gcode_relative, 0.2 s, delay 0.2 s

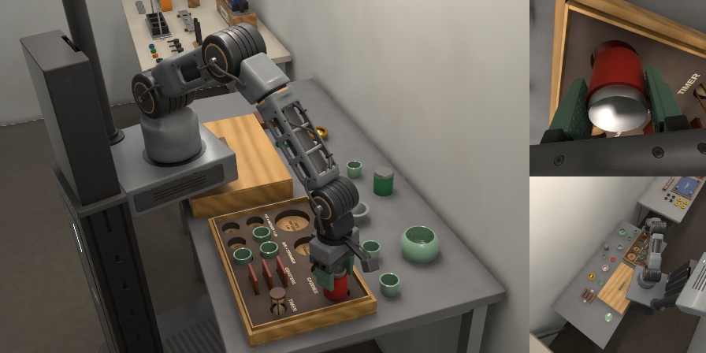R 183 -507 882, 0 0 -100, -96 -27 -1, 51. Base. Camera -351 -1250 1725, 39 74 -55, 86 -51 -7

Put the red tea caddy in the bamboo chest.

G91 G1 X0.1 Y-0.3 Z-4.6 A0.0 B0.0 C0.0 S47.1
